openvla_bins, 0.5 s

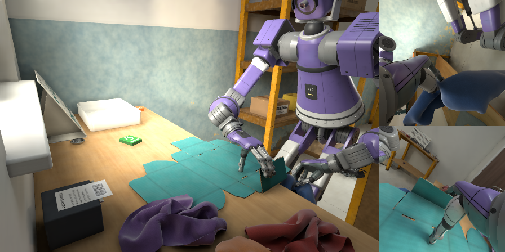R 211 141 758, 18 98 -1, 51 -10 -85, 96, tips 13 -20 120, 21 107 123, 4 108 124, -12 109 121. L 404 224 894, -60 79 8, 31 32 -89, 0, tips -2 -46 120, 20 -40 122, 9 -52 128, -13 -48 123. Base. Camera 1155, 2 -94 -33

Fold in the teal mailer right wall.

128 128 128 128 128 128 255 129 130 128 128 129 128 128 129 127 128 128 127 128 128 128 128 128 128 0 128 128 128 128 128 128 128 128 128 128 128 128 128 128 128
